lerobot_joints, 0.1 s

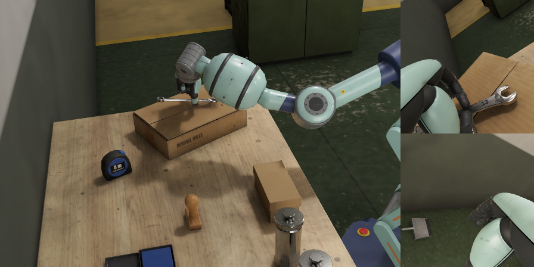R joints 124 10 -85 90 -94 95 -100, 503 61 1254, 0 0 -100, 100 0 0, 96, tips 15 -12 123, 21 106 124, 4 106 125, -13 107 122. L joints 54 49 -16 61 78 -87 -50, 624 480 986, 5 -5 -100, -74 67 -6, 1, tips 17 -35 105, 19 -58 110, 6 -45 63, -10 -43 56. Torso joints 400. Camera -176 1501 1726, 51 -66 -55, -82 -57 -6
{"right_j1.pos": 123.8, "right_j2.pos": 9.7, "right_j3.pos": -84.7, "right_j4.pos": 89.8, "right_j5.pos": -94.0, "right_j6.pos": 94.7, "right_j7.pos": -100.3, "right_grip.pos": 100, "right_thumb_x.pos": 14.9, "right_thumb_y.pos": -12.0, "right_thumb_z.pos": 123.1, "right_index_x.pos": 21.1, "right_index_y.pos": 105.6, "right_index_z.pos": 124.2, "right_middle_x.pos": 3.9, "right_middle_y.pos": 106.3, "right_middle_z.pos": 125.3, "right_ring_x.pos": -12.6, "right_ring_y.pos": 106.7, "right_ring_z.pos": 121.6, "left_j1.pos": 54.2, "left_j2.pos": 49.0, "left_j3.pos": -16.0, "left_j4.pos": 61.2, "left_j5.pos": 77.5, "left_j6.pos": -86.9, "left_j7.pos": -49.5, "left_grip.pos": 1, "left_thumb_x.pos": 17.4, "left_thumb_y.pos": -35.3, "left_thumb_z.pos": 104.8, "left_index_x.pos": 18.7, "left_index_y.pos": -57.9, "left_index_z.pos": 110.4, "left_middle_x.pos": 6.1, "left_middle_y.pos": -45.3, "left_middle_z.pos": 62.9, "left_ring_x.pos": -10.3, "left_ring_y.pos": -42.9, "left_ring_z.pos": 55.9, "t1.pos": 400.2}

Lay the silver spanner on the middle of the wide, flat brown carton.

{"right_j1.pos": 123.8, "right_j2.pos": 9.8, "right_j3.pos": -84.7, "right_j4.pos": 89.8, "right_j5.pos": -94.0, "right_j6.pos": 94.7, "right_j7.pos": -100.3, "right_grip.pos": 100, "right_thumb_x.pos": 14.9, "right_thumb_y.pos": -12.0, "right_thumb_z.pos": 123.1, "right_index_x.pos": 21.1, "right_index_y.pos": 105.6, "right_index_z.pos": 124.3, "right_middle_x.pos": 3.9, "right_middle_y.pos": 106.3, "right_middle_z.pos": 125.3, "right_ring_x.pos": -12.6, "right_ring_y.pos": 106.7, "right_ring_z.pos": 121.6, "left_j1.pos": 53.0, "left_j2.pos": 48.9, "left_j3.pos": -15.7, "left_j4.pos": 60.4, "left_j5.pos": 77.7, "left_j6.pos": -85.9, "left_j7.pos": -50.9, "left_grip.pos": 0, "left_thumb_x.pos": 17.4, "left_thumb_y.pos": -37.3, "left_thumb_z.pos": 103.8, "left_index_x.pos": 18.7, "left_index_y.pos": -52.0, "left_index_z.pos": 106.4, "left_middle_x.pos": 6.1, "left_middle_y.pos": -44.3, "left_middle_z.pos": 63.9, "left_ring_x.pos": -10.3, "left_ring_y.pos": -42.9, "left_ring_z.pos": 56.9, "t1.pos": 400.1}
